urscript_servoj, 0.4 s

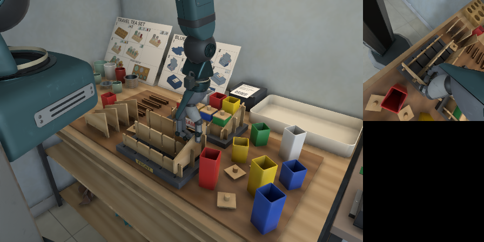R joints 31 47 122 14 -107, 355 -220 110, -18 -57 -81, 18 79 -59, 0, tips 19 57 118, 23 69 102, 3 71 107. Torso joints 748. Base. Camera -184 -377 498, 80 32 -51, 37 -93 0
servoj([0.5417, 0.8210, 2.1216, 0.2412, -1.8592])
rq_move(255)
set_thumb([0.019, 0.057, 0.118])
set_index([0.023, 0.069, 0.102])
set_middle([0.003, 0.071, 0.107])
set_torso([0.748])
set_base([0.000, 0.000, 0.0000])

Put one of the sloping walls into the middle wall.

servoj([0.5433, 0.8739, 2.0991, 0.2097, -1.8611])
set_thumb([0.019, 0.062, 0.115])
set_index([0.023, 0.068, 0.101])
set_middle([0.003, 0.070, 0.107])
